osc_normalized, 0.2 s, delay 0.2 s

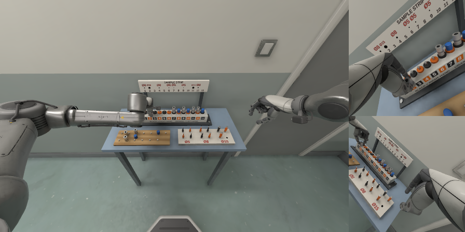R 510 -358 231, 19 7 -98, 92 34 21, 17, tips 15 28 134, 17 73 135, 7 47 80, -11 44 72. L 677 142 109, 16 1 -99, -99 -1 -16, 6, tips 16 -35 134, 17 -65 135, 7 -49 68, -11 -46 60. Base. Head 0 43. Camera 137 -1 594, 72 0 -69, 0 -100 0

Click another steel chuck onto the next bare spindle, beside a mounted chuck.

[0.000, 0.000, 0.000, 0.000, 0.000, 0.000, 0.67, 0.000, 0.000, 0.000, 0.000, 0.000, 0.000, 0.000, 0.000, 0.000, 0.000, 0.000, 0.000, 0.091, -0.226, 0.034, 0.002, -0.035, 0.000, 1.00, 0.000, 0.000, 0.000, 0.000, 0.000, 0.000, 0.000, 0.000, 0.000, 0.000, 0.000, 0.000, 0.000, 0.000, 0.000, 0.000, 0.000]
